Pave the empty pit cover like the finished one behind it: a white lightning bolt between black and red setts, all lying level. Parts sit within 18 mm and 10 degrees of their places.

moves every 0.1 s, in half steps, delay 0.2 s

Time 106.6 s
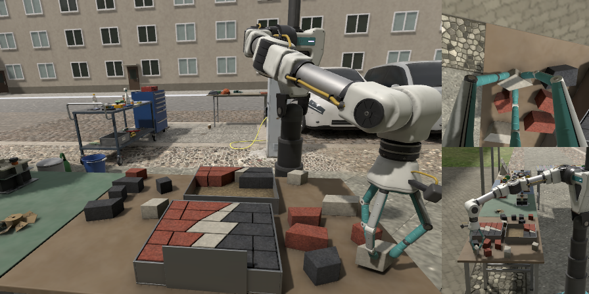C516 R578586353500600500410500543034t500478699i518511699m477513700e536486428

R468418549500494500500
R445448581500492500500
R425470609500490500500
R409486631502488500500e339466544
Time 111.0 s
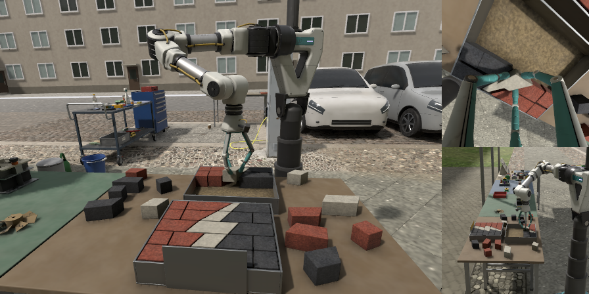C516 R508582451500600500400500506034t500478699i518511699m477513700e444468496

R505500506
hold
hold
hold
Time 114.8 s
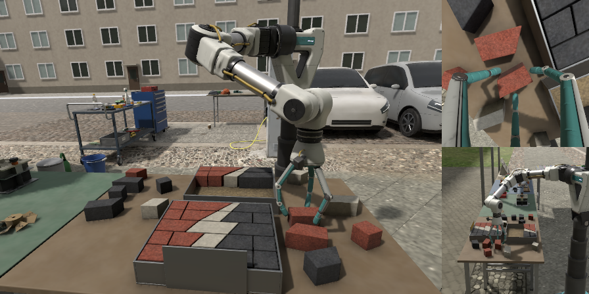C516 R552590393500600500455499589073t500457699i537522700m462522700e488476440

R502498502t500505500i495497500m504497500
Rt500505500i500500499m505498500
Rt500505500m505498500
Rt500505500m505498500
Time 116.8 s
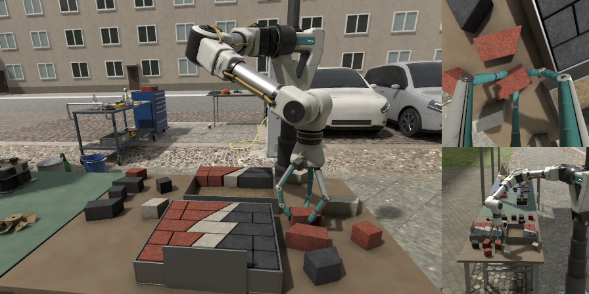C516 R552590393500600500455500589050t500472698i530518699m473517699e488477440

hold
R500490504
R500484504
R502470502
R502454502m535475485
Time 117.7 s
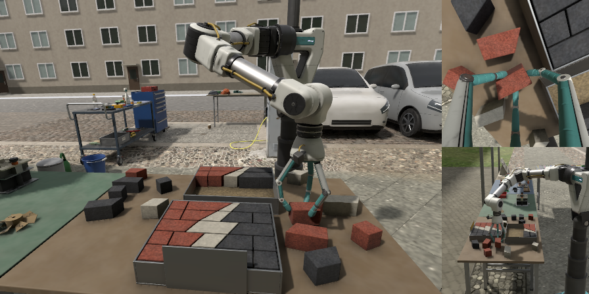C516 R551583394500600500455500589050t500472698i529518699m473516699e485473441

R429446557500502500500
R400470575
R380486591500504500500e389488604
R368492598500504500500e388492620
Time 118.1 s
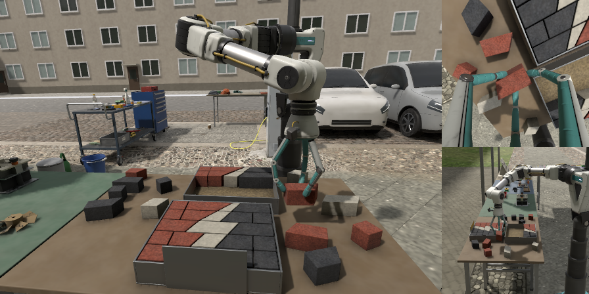C516 R546572397500600500455500589050t500472698i529518699m473516699e478469446

R365494602500504500500e391494634
R363494605500504500500
R361496607502504500500
R361496607502504500500
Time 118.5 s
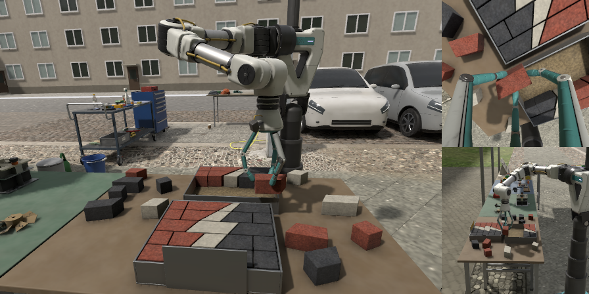C516 R526571411500600499457501590050t500472698i529518699m473516699e460467463

R361496605502504500500
R365498602500504502500t499526492m535474485e445500674
R372502596500504502500e460502662
R387504586e475504643
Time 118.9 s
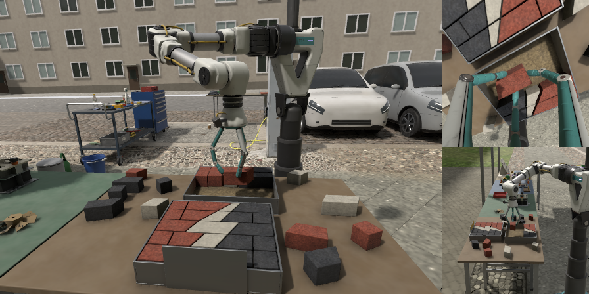C516 R501571429501600499459501591050t500472698i529518699m473516699e444467496

R414504568502502500500
R440502547t499527492i470481489
R468500529
hold
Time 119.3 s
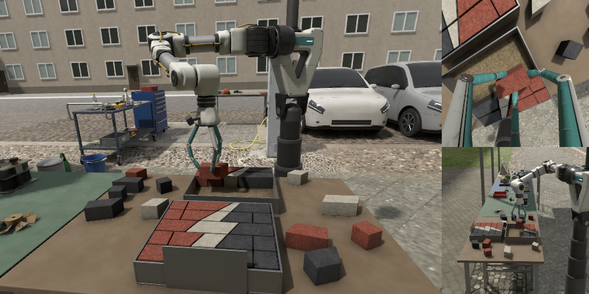C516 R484572441500600499460501592050t500472698i529518699m472515699e441467512

hold
R500494502
hold
hold
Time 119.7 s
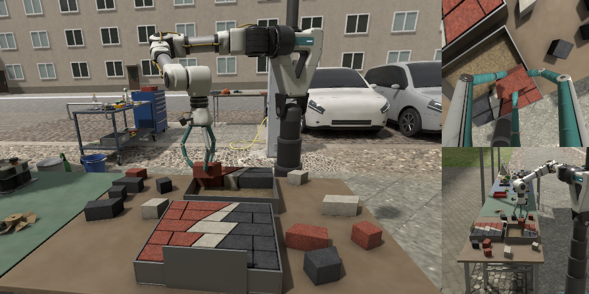C516 R480573445500600500461500592050t500472698i529518698m472515699e441467517

R502500500t499527492i471481490m537475485
R502508498
R502522498
R502532500
R500536502
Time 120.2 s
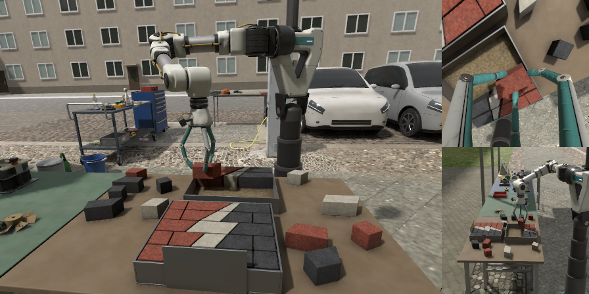C516 R480575444500600500461500592050t500472698i529518698m472516699e441467516

R500536504
R501530510
R501522512
R499510514t499527492i472481491m537474484
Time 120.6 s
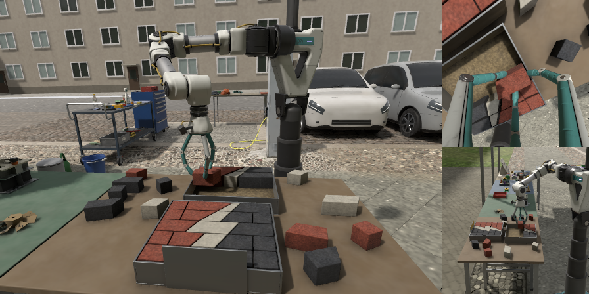C516 R480581444500600500461500592050t500472698i529518698m472516699e441467513

R497502516
hold
hold
Rt499527492i472482491m535476486
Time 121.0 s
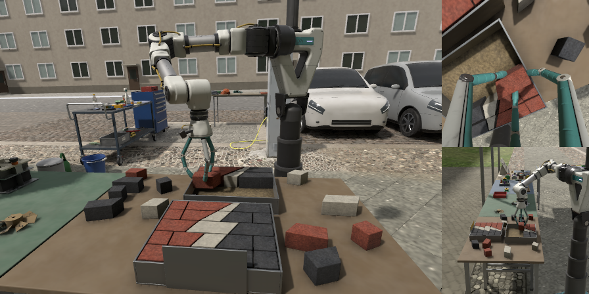C516 R479583446500600500461500592050t500471698i530517699m473515699e441467513

hold
hold
Rt499528492
Rt499528492i473482491
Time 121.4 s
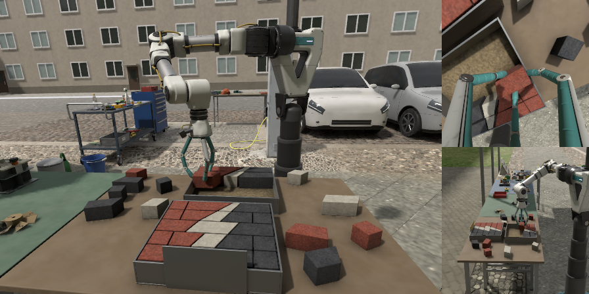C516 R479583446500600500461500592050t500471698i529517699m472515699e441467514

Rt499528491m535476485
R502498502t499525492i476484492m532478487
Rt499512497i489493497m515490496
R502498502498498500500t500499500i500500501m500500501
Rt500499500i501501500m499501500
Rt500499500i501501500m498501500
R500494504t500499500i502501500m498501500
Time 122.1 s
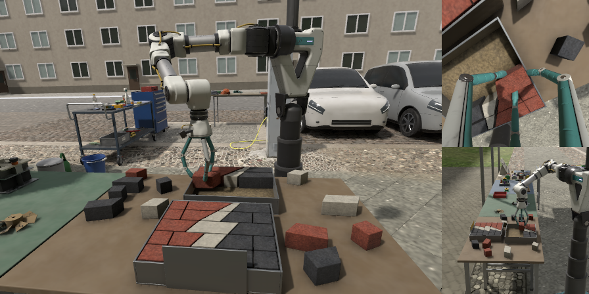C516 R479583446500600500460500592053t500469699i531518699m472516699e441467514

R500486502t500496500i504502500m496503500
R494478499t500489500i509505500m491506500e499504516
R481470492500498500500t500484500i513507500m488508500e500506518
R454472480500494500500t500481501i515509501m485509500e499504516
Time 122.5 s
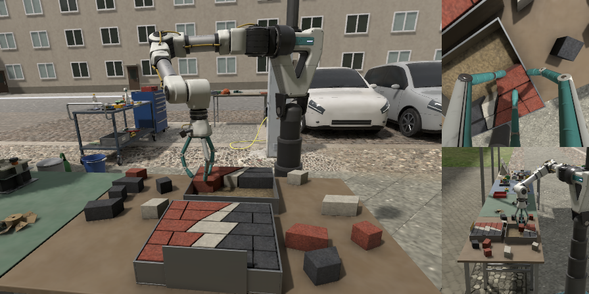C516 R479583446500600500460500592057t500468699i532519699m470517699e441466515

R423478465500490500500i510505500e501506508
R391488449500488502500i504502500
R368492437500484500500i499500500
R353496431500482500500
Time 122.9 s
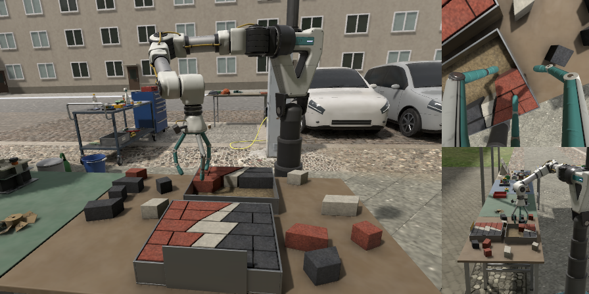C516 R473579444500600500458500591094t500447700i548528700m454526699e441467517

R345496429500482500500i499500500e504504457
R343496428498482502500e507510443
R343496428498482502500e510510429
R343498428498482502500e516508414
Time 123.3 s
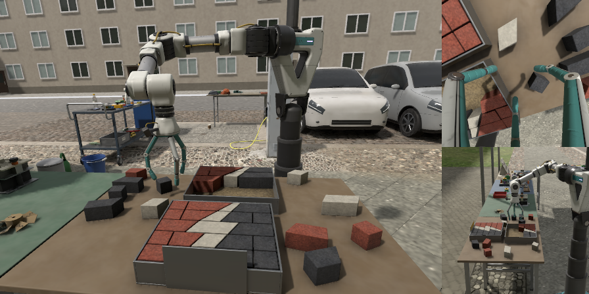C516 R451578433501600500450500586096t500446700i547528699m453527699e441467514

R343504430498482502500
R353508433498482502500
R366514440498484504500
R391516449498486504500
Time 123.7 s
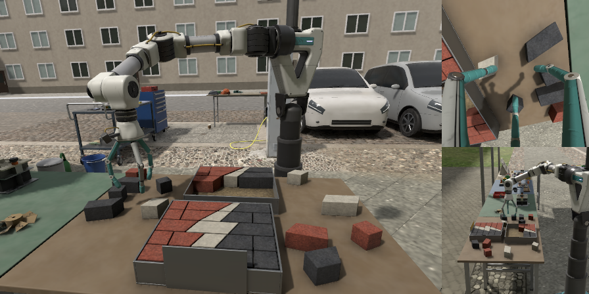C516 R423579420502600501441500581096t500446700i547528699m453527699e444469497

R420514461
R452508476496494504500
hold
hold
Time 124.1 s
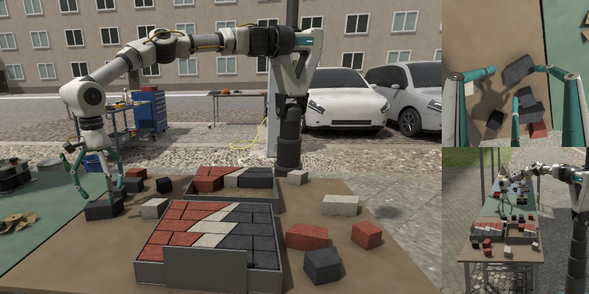C516 R406583412501600501435500576096t500446700i547528699m453527699e450472481

hold
hold
R505498506i500499500m501500500
R505512506500500500500t500505500i496497500m505498500
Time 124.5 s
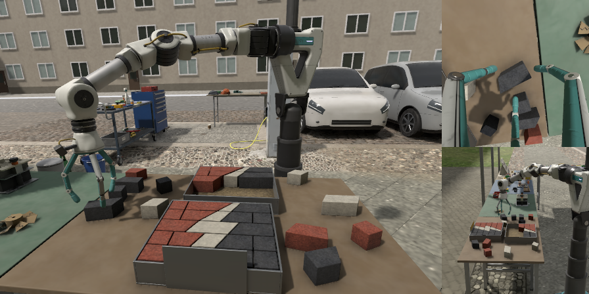C516 R403583410500600500434500576096t500446700i547528699m453527699e450472480

R505528506
R507534505t500505500i495498500m504497500
R507532505t500505500i496498500m504497500
Rt500505500i496498500m504497500
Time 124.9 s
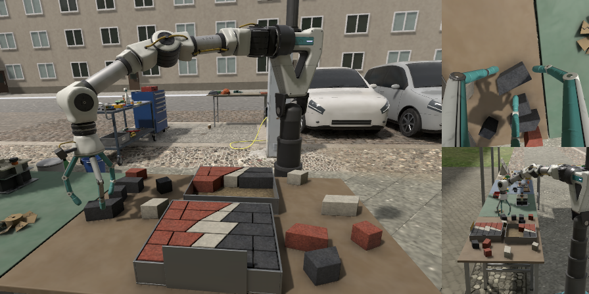C516 R403587410500600500434500576087t500451700i543525699m457525699e452474478

R507506507t500505500i496497500m504498500e509526491
Rt500505500i496497500m504498500e505522493
Rt500505500i496497500m504498500
Rt500505500i496498500m504498500
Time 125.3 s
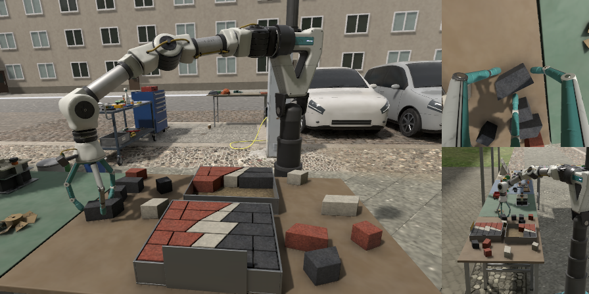C516 R403590410500600500434500575075t500457700i539522699m462522699e452477477

Rt500505500i496498500m504498500
Rt500505500i496498500m504498500
Rt500505500i499500500m504497500
Rt500505500i500501500m504497500
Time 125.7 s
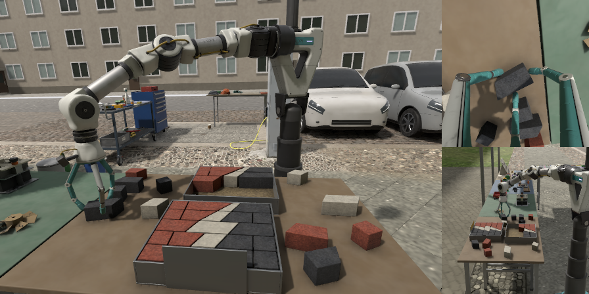C516 R403590410500600500434500576065t500463700i535520699m466520699e452477477

Rt500505500i501501500m504497500
Rt500506500m504498500
Rt500506500m504498500
Rt500506499i493496499m507496499
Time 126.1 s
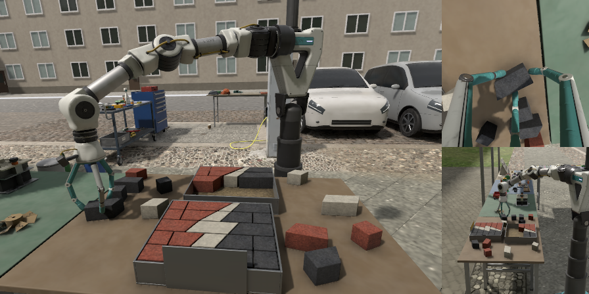C516 R403590410500600500434500575057t500470700i536521699m471517700e452477477

Rt500516495i478487495m521487494
Rt500527490i464479488m535478486
Rt500531489i461477487m539476484
Ri462479487m538476484
Rt500529490i463479488
Rm537475484
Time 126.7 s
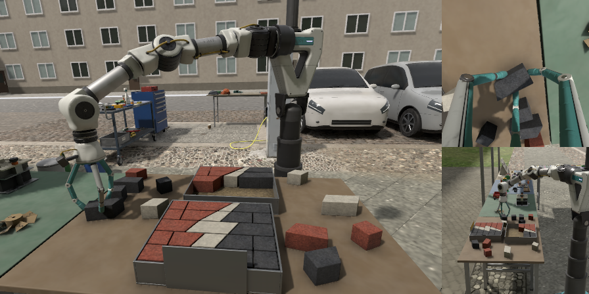C516 R403590410500600500434500575052t500473698i532519699m473517699e452477477

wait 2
R507488507
R507480507
R507468507
R507450505
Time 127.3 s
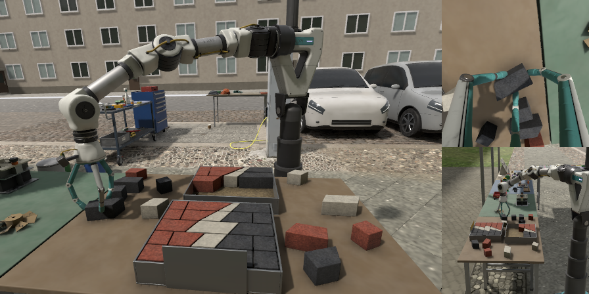C516 R403590411500600500434500575051t500473698i531519699m472516699e452476477

R508424505i464480488m538474484
R513400507500496500500
R533400513500484498500
R558414519500468500500
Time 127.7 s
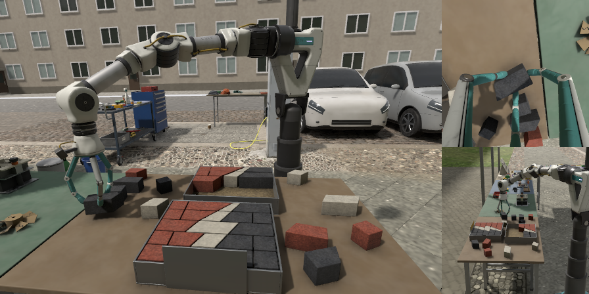C516 R403582410500600500434500575051t500473698i531519699m472516699e449472482

R595442526502444500500
R627466531502422500500
R652482535502406500500t500528491i465480488m538473483
R666488539500396500500
